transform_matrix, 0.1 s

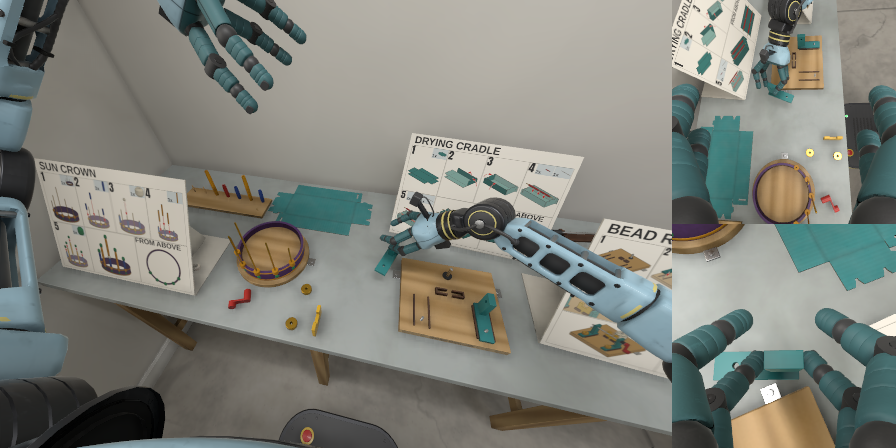R 545 -45 127, 28 65 -71, 92 -38 1, 42, tips 19 -29 131, 19 29 131, -19 20 134, -19 -21 134. L 454 163 509, 9 -73 -68, -99 -2 -11, 112, tips 19 66 131, 19 -66 131, -19 -66 131, -19 66 131. Base. Camera 132 17 596, 66 14 -74, 21 -98 0
right matrix: 0.265 0.924 0.276 0.545 0.655 -0.383 0.652 -0.045 0.708 0.008 -0.706 0.127; gripper: 0.042; thumb: 0.019 -0.029 0.131; index: 0.019 0.029 0.131; middle: -0.019 0.020 0.134; ring: -0.019 -0.021 0.134
left matrix: -0.065 -0.994 0.087 0.454 -0.681 -0.019 -0.732 0.163 0.729 -0.107 -0.676 0.509; gripper: 0.112; thumb: 0.019 0.066 0.131; index: 0.019 -0.066 0.131; middle: -0.019 -0.066 0.131; ring: -0.019 0.066 0.131
base: 0.000 0.000 0.000

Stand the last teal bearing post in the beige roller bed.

right matrix: 0.126 0.985 0.120 0.492 0.693 -0.174 0.700 -0.088 0.710 -0.005 -0.704 0.135; middle: -0.019 0.006 0.129; ring: -0.019 -0.007 0.130
left matrix: -0.065 -0.994 0.087 0.454 -0.683 -0.020 -0.730 0.163 0.728 -0.107 -0.678 0.509
